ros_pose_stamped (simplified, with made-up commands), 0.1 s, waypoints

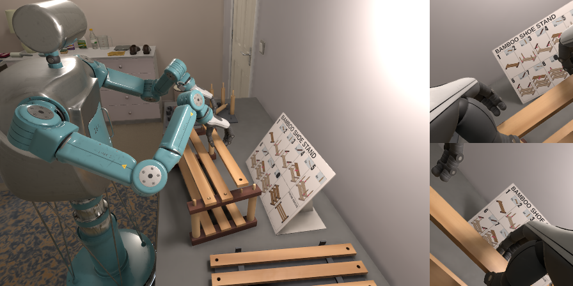R 560 -78 241, 0 0 -100, 99 16 0, 31, tips 17 24 124, 21 70 125, 4 70 125. L 537 94 275, 2 -16 -99, -99 -14 0, 46, tips 15 -16 124, 21 -77 125, 4 -77 126. Base. Camera 392 -852 767, 16 82 -55, 98 -19 0
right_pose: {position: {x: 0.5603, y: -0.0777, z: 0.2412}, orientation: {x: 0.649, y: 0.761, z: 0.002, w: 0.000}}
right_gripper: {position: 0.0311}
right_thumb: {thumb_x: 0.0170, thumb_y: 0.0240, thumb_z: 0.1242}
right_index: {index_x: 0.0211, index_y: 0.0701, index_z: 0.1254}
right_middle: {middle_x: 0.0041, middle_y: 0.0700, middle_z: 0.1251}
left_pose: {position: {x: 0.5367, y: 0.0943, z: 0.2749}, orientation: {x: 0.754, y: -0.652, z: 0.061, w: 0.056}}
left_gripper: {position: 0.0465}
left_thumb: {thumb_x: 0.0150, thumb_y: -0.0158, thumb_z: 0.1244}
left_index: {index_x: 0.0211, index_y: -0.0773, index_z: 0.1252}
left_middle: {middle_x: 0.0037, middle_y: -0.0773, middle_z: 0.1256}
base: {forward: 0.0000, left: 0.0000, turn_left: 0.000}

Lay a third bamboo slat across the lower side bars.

right_pose: {position: {x: 0.5617, y: -0.0732, z: 0.2299}, orientation: {x: 0.653, y: 0.758, z: 0.002, w: 0.001}}
right_gripper: {position: 0.0168}
right_thumb: {thumb_x: 0.0170, thumb_y: 0.0510, thumb_z: 0.1152}
right_index: {index_x: 0.0204, index_y: 0.0521, index_z: 0.1203}
right_middle: {middle_x: 0.0039, middle_y: 0.0608, middle_z: 0.1222}
left_pose: {position: {x: 0.5357, y: 0.0940, z: 0.2494}, orientation: {x: 0.756, y: -0.649, z: 0.062, w: 0.055}}
left_gripper: {position: 0.0468}
left_thumb: {thumb_x: 0.0152, thumb_y: -0.0155, thumb_z: 0.1244}
left_index: {index_x: 0.0211, index_y: -0.0775, index_z: 0.1252}
left_middle: {middle_x: 0.0038, middle_y: -0.0768, middle_z: 0.1256}
base: {forward: 0.0002, left: -0.0004, turn_left: 0.000}
